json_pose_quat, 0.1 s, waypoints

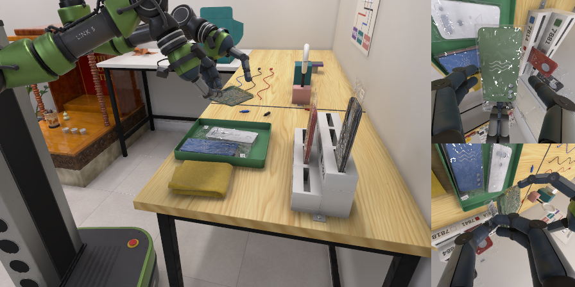R 546 -56 1003, 54 49 -68, -5 83 55, 0, tips 0 -15 148, 12 -5 134, -12 -5 134. L 583 26 985, 30 -50 -82, 84 -27 47, 88, tips 0 53 145, 12 -52 147, -12 -52 147. Base. Camera 568 -723 1203, -4 88 -47, 100 2 -4
{"right": {"position": [0.546, -0.056, 1.003], "rotation": [0.277, 0.060, 0.916, 0.284], "gripper": 0.000, "thumb": [0.000, -0.015, 0.148], "index": [0.012, -0.005, 0.134], "middle": [-0.012, -0.005, 0.134]}, "left": {"position": [0.583, 0.026, 0.985], "rotation": [0.303, 0.798, 0.521, -0.013], "gripper": 0.088, "thumb": [0.000, 0.053, 0.145], "index": [0.012, -0.052, 0.147], "middle": [-0.012, -0.052, 0.147]}, "base": [0.000, 0.000, 0.000]}

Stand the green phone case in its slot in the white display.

{"right": {"position": [0.562, -0.062, 1.009], "rotation": [0.276, 0.057, 0.917, 0.284], "thumb": [0.000, 0.004, 0.140], "index": [0.012, -0.018, 0.124], "middle": [-0.012, -0.018, 0.124]}, "left": {"position": [0.571, 0.032, 1.003], "rotation": [0.271, 0.830, 0.487, -0.009]}}
